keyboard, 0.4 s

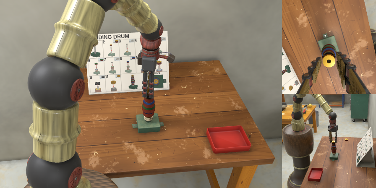R 40 770 955, 0 100 0, -17 0 -98, 41. Camera 1783, 1 64 77, 100 -1 0

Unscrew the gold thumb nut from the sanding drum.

> e47
